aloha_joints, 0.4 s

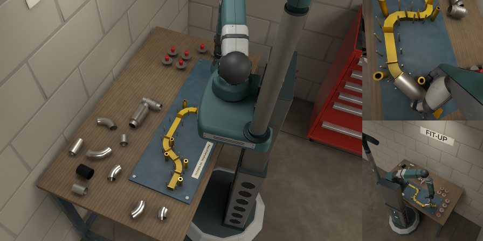R joints 76 64 105 11 -105, 126 -417 904, -53 -29 -80, 70 38 -60, 27, tips 15 17 124, 16 75 125, 6 43 67. Torso joints 880. Base. Camera 14 849 2162, 16 -58 -80, -96 -27 0
[1.328, 1.116, 1.832, 0.189, -1.827, 0.28, 0.015, 0.017, 0.124, 0.016, 0.075, 0.125, 0.006, 0.043, 0.067, 0.880, 0.000, 0.000, 0.000]

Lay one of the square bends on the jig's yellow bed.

[1.326, 1.091, 1.849, 0.197, -1.825, 0.28, 0.015, 0.018, 0.124, 0.015, 0.076, 0.125, 0.006, 0.043, 0.073, 0.880, 0.000, 0.000, 0.000]
